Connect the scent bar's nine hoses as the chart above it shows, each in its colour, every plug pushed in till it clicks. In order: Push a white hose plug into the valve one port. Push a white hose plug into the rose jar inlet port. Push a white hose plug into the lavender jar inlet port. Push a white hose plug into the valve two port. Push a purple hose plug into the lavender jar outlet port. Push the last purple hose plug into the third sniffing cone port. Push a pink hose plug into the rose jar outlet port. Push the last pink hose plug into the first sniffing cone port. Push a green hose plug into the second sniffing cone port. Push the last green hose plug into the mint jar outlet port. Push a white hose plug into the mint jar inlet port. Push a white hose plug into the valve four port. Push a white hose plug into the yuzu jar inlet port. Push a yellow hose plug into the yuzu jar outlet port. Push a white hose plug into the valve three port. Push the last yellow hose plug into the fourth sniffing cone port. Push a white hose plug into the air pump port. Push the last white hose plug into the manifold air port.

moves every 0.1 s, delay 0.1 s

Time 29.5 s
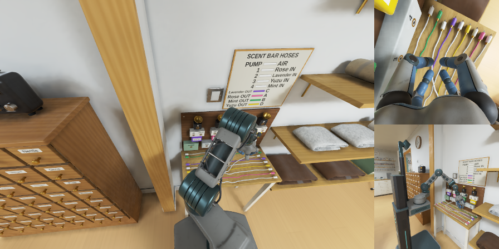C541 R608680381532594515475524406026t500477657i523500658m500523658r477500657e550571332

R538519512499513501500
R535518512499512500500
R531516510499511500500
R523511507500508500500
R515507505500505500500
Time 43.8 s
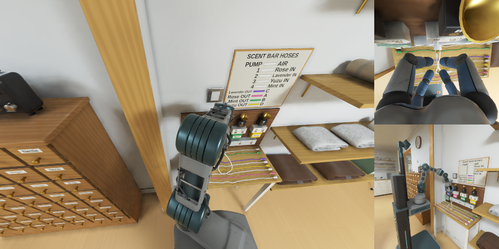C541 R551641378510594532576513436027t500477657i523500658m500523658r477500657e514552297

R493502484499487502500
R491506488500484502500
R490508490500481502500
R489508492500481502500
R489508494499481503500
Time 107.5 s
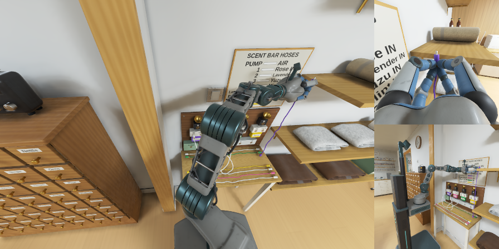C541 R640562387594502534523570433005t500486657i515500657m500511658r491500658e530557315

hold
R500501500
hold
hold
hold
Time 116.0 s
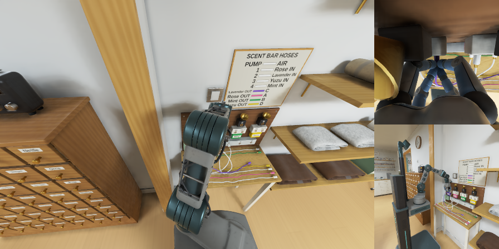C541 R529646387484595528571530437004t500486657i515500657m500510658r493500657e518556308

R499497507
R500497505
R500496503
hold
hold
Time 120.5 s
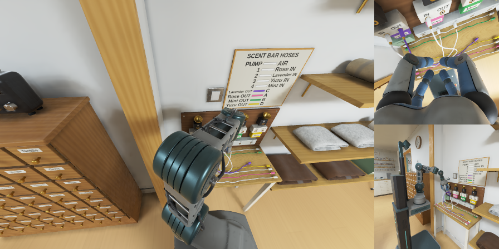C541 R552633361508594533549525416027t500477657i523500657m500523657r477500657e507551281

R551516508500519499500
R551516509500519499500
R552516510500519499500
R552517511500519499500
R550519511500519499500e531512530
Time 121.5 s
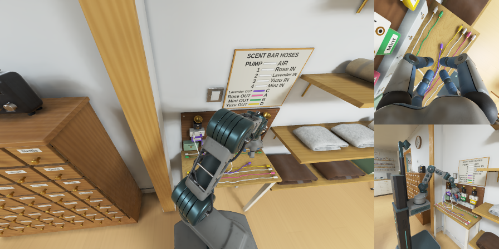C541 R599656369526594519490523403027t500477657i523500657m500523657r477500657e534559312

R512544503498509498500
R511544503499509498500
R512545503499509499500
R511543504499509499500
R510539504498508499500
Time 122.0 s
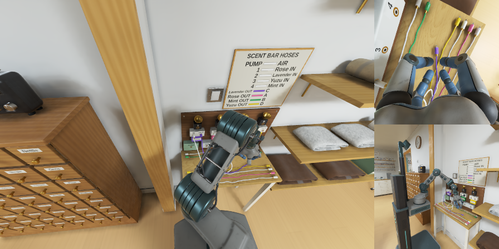C541 R606679371531595511473519406027t500477657i523500657m500523657r477500657e545569325

R508531503499506499500e510523515
R505521501500504499500
R502511500500502500500
R501505501
hold
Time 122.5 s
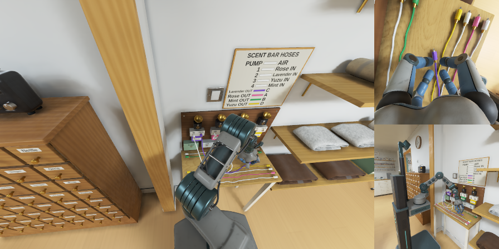C541 R609691371532595506465518408027t500477657i523500657m500523657r477500657e551578332

hold
hold
hold
R501501501499501500500
R501503502497501501500
R502506503496502502500
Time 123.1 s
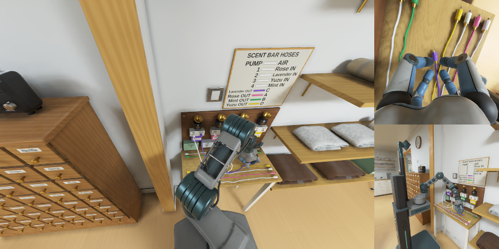C541 R610691372532595505465517408027t500477657i523500657m500523657r477500657e551579333

R503508504494503503500
R504509504494503504500
R503510504495502505500
R502509502497501504500
R502507501498500503500
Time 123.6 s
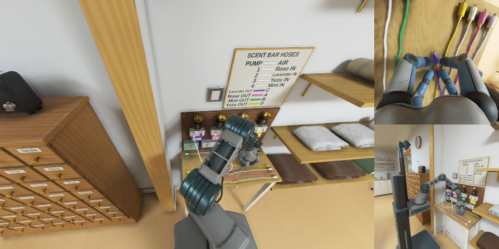C541 R611696373525597495460506408027t500477657i523500657m500523657r477500657e555584339

R501505500499500502500
R501504501499500502500
R501504501r499500501
Rm500501501
Rr498500502
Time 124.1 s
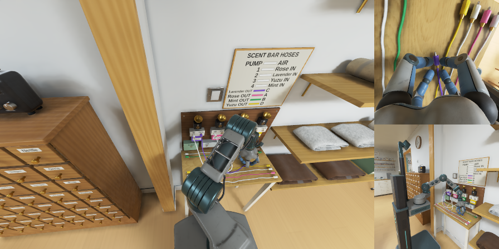C541 R611697374522597493460502408026t500477657i523500657m500523657r478500657e558586341

hold
Rr497500502
R500504500501500499500t500505500i495500500m500496501r503500501
Rr504500500
Rt500505500i495500500m500500501r504500500
Rt500505500i495500500m500501500r505500500
Rt500505500i495500500r505500500
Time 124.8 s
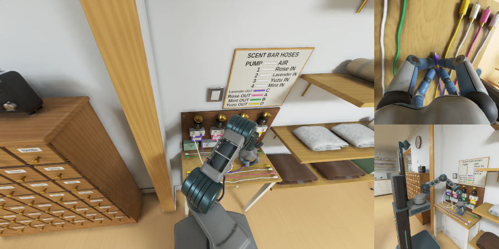C541 R611696373522597493460503409020t500482657i518500657m500521658r483500657e558586341

Rt500501500i499500500r505500500
Rt500499500r505500500
Rr505500500
Rr505500500
Rr505500500
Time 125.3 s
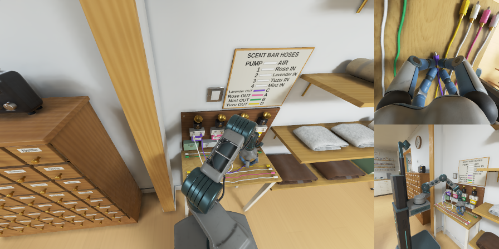C541 R611697374523597493460503409020t500483658i517500658m500522657r490500657e558586341

Rr505500500
Rr506500500
Rt500501499i498500499r502500499
Rt500506497i490500495m500492497r509500494
Ri490500496
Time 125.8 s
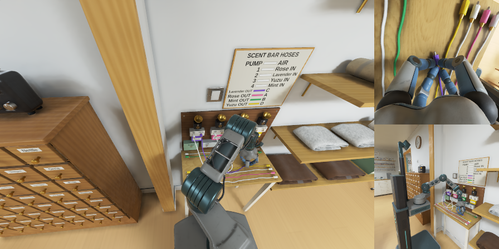C541 R611697374523597493460503409019t500484657i517500658m500522657r494500658e558586341

R501503501t500505498
R500500500501500499500t500505498i492500497
R499497499501499498500i491500496m500495498r508500496
R497493498502498496500t500506497i490500495m500494497r509500495
R496488498503498493500t500507497i489500494m500494497r510500494
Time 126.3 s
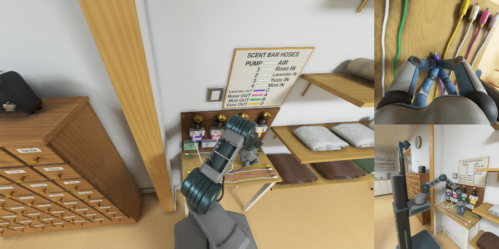C542 R611696373525597494461504408012t500485657i515500657m500516655r496500656e557585340

R495486497503497492500t500508496i488500493m500494496r511500493
R496486497503496492500t500509496i487500493m500493496r512500493
R497489497502497493500t500510495i486500492m500492496r513500492
R498493498501498495500i484500492m500491496
R499496499t500511494i483500491m500490495r515500490
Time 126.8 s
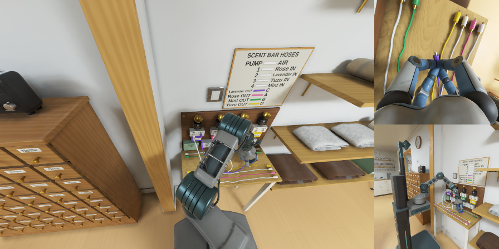C541 R609689372537593501467514407010t500485657i515500657m500514654r497500656e549580336

Rt500512494i482500490m500489495r515500490
R500500500501500500500i481500489m500488494r516500489
Rt500513493i480500488m500487493r517500488
Rt500514492i479500487m500487492r518500487
Rt500515492i478500486m500486491r519500486
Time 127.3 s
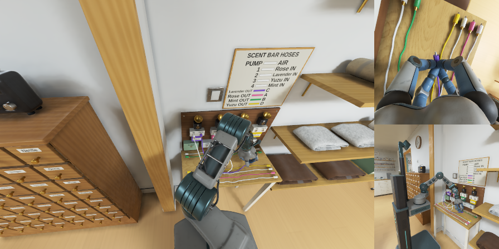C541 R609689372538592502468515407009t500485657i515500657m500514654r498500655e548579335

Ri477500486m500485491r520500486
Rt500516491i476500485m500484490r521500485
hold
hold
R501501502500501501500
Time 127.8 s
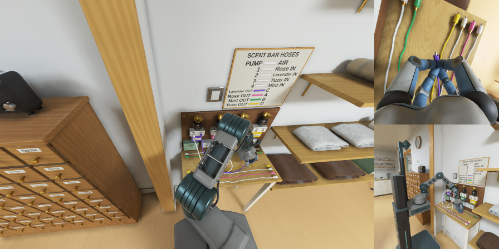C541 R609689372538592502468515407008t500485657i515500657m500513653r499500655e548579335

R503502505501502503500
R505504509503503506500
R506507512504505509500
R507509513505506510500
R506511513504505510500
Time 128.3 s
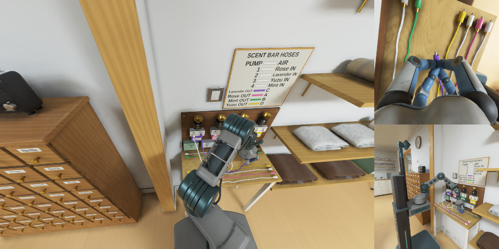C541 R611691376529596504460516410009t500485657i515500657m500513653r499500655e553581336

R505510508503503508500t500517490i474500483m500482489r521500484
R503509505501501505500t500519489i472500481m500481487r523500482
R502507502500500503500
R501504501500500502500m500481488
Ri474500482m500480487r524500481
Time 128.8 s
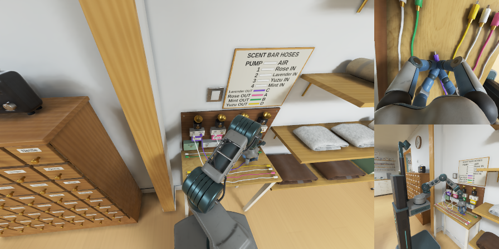C542 R613696380519598505455513412006t500487656i512500656m500513653r499500655e560585339

Rt500514492i478500486m500484490r520500485
R500502500t500501502i504500502m500504504r495500503
hold
Rt500503500m500502503
Rt500492499i509500500m500506501r480500501
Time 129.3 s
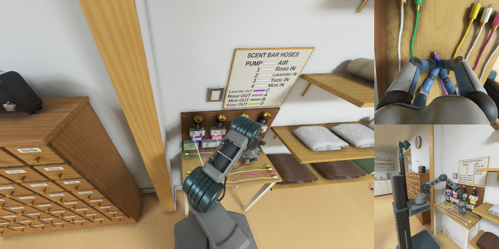C541 R613696380518598505455513412013t500485659i515500657m500517657r497500656e561585339

Ri510500500m500507501
Ri508500500m500507500
Ri502500500m500503500
hold
hold
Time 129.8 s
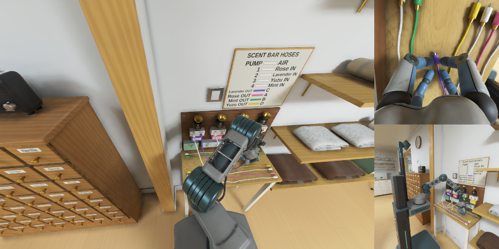C541 R613696380518598505455513412027t500477657i523500657m500524657r477500657e561585339

R500499500
R499498499501500499500
R497496499501500497500
R495493499502500495500
R494491499502500493500
R494490497502500493500
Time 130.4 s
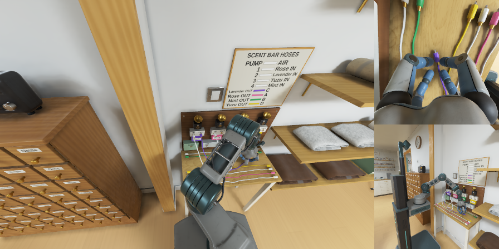C542 R612694379523597507456517412027t500477657i523500657m500524657r477500657e558583338

R494491498501500494500
R496493499501501496500
R497497499501500498500
R500499500500500499500
R500500500
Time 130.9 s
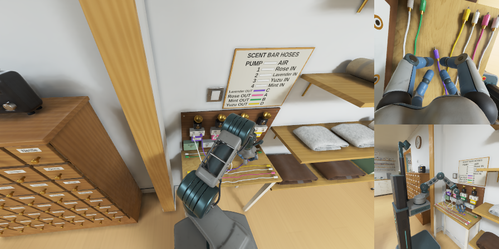C541 R610691378531595510457523413027t500477657i523500657m500524657r477500657e552580335

hold
hold
R501500500500498500500
R502502500500497501500
R504504499499494502500
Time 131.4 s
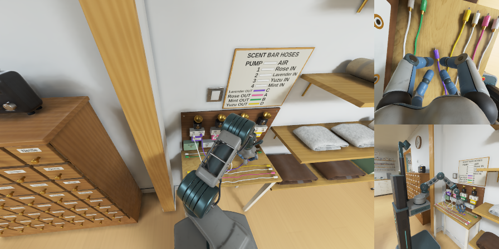C541 R610691379531595510459522412027t500477657i523500657m500524657r477500657e552580335

R505505499499491503500
R506506500499489504500e512505498
R507508500498489505500e513509499
R506508500498491505500e514507501
R505508500498494504500
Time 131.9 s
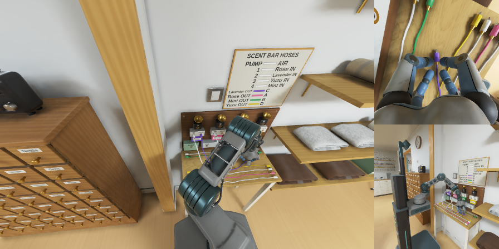C541 R612695379522597511473517405027t500477657i523500657m500524657r477500657e557583335

R503507501499497503500
R502506501499499503500
R501504501
R501503501499500501500
Rm500500501
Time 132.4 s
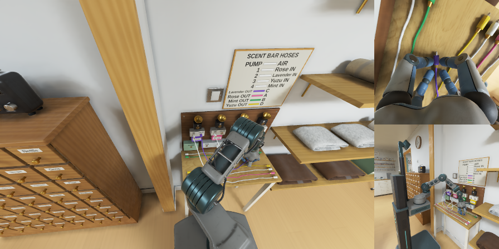C541 R613697379517598510476514404026t500477657i523500657m500523657r477500657e562585337

hold
Rr499500501
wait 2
Rt500505500i496500500m500496500r504500500
hold
Rt500505500i496500500m500495500r504500500
R500502500t500505500i495500500m500496500r504500500
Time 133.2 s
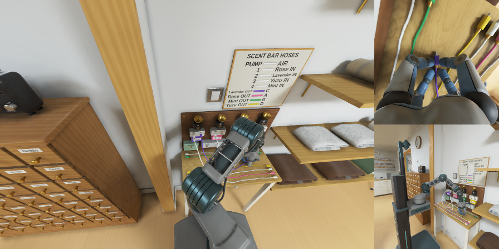C541 R614697379516598509476513404019t500481658i521500657m500520657r480500657e562586337

Rt500505500m500496501r503500501
Rt500501500i500500501m500496501r503500501
Ri501500500m500496501r504500501
Rt500499499m500495500r505500500
Rm500494500r505500500
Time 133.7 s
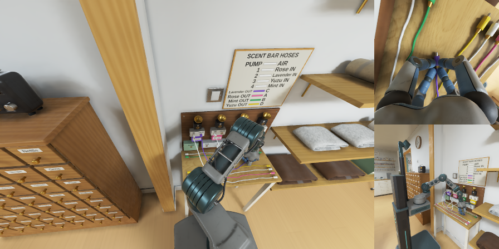C541 R614697379517598509476513404011t500483658i519500658m500514658r485500658e562586337

Rm500493499r506500499
Rm500497499r507500499
Rr508500498
Rt500503498i493500497m500490495r509500495
Rt500513493i480500489m500476486r522500486
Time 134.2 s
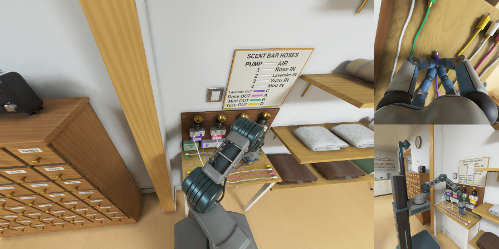C541 R613697379517598509476513404010t500483657i519500658m500512659r487500659e562585337

Rt500520488i469500480m500465475r534500475
Rt500519488i471500480m500464474r535500474
R500502500t500520488i470500479m500464473r535500474
R500501500i469500478m500463472r536500472
R499499499501500499500t500521487i468500478m500462471r537500472
R499496499502500498500
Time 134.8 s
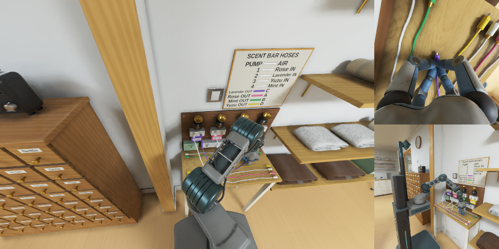C541 R613697379517598510476514404006t500485656i515500656m500511658r489500658e562585337

R498491498502499496500
R497488497503498494500
R496487496504496493500
R497487495504496493500
R498489496504497494500
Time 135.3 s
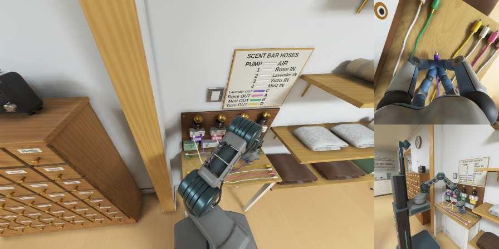C541 R612692377525595516482521404006t500485656i515500656m500511658r489500658e557581333

R498493498503498496500
R499496499
R500498500
hold
hold
hold
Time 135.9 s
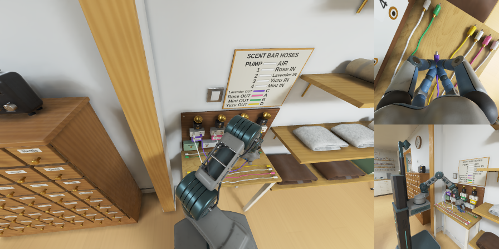C541 R612689377530593520485525404006t500485656i515500656m500511658r489500658e554578329

R500495499500499499500t500526482i462500469m500456462r543500463
R499488497501497498500t500527481i460500467m500455460r544500461
R498478493502496497500t500528481m500455459r544500460
R498467490503494496500
R497457488504492495500
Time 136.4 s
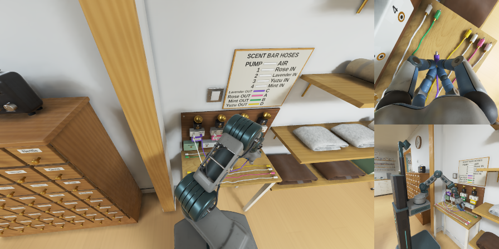C542 R611682375532592523490528404006t500485656i515500656m500510658r489500658e551575326

R496452487504491495500
R495453487504489496500
R494457489504488496500
R491462491503485497500e482486473
R488465493502483499500
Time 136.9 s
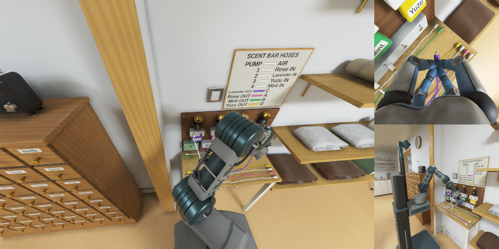C541 R608658369534587537512535407006t500485656i515500656m500510658r489500658e540561311

R488468494502482499500
R488471495501482500500
R487472497501481500500
R487472498502481500500
R489474500502481500500
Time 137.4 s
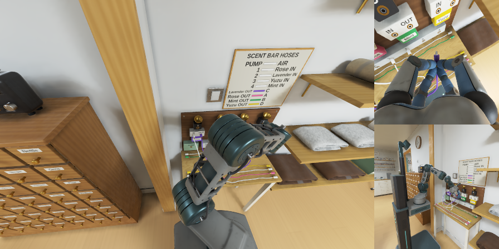C541 R601642367521585549542537417006t500485656i515500656m500510658r490500658e534556301

R489477503501480500500
R490485508500480501500
R492491513500481501500
R494498520501483501500
R495502523501485501500
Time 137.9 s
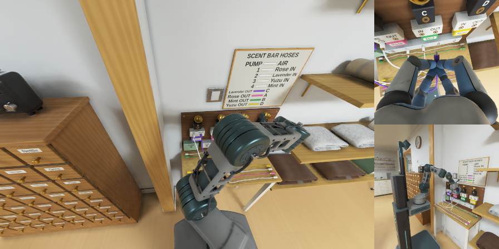C541 R595633370504584554568538437006t500485656i515500656m500511658r490500658e536556301

R496503523500489501500
R497502520500493500500
R498501514
R499500508
R500499504
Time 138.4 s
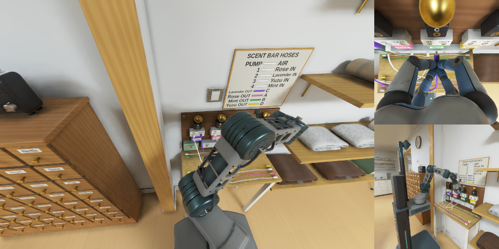C542 R593634380496584554576538447006t500485656i515500656m500511658r490500658e544558307

hold
hold
hold
R500499501498500500500
R499498504496500500500
R499497507491500499500
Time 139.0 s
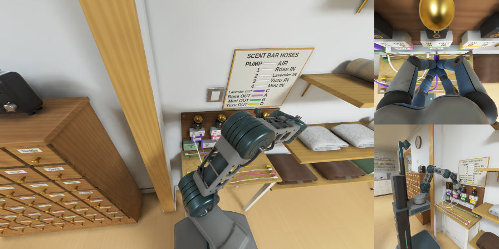C541 R593634381496584553576538447006t500485656i515500656m500511658r490500658e544559308

R500495510487500499500
R500493513485500499500
R499493514485500499500e506508521
R499494513487500499500e506510521
R499495512489501499500
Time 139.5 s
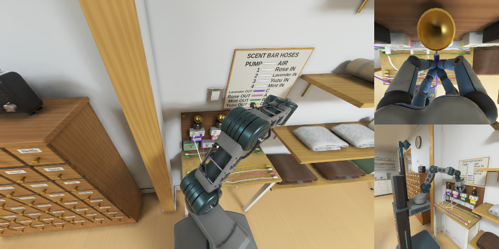C541 R593631386497594534576524440006t500485656i515500656m500510658r490500658e546560316

R500497510494501499500
R499499508
R498499505
R499499504502500500500
R500500503503499500500
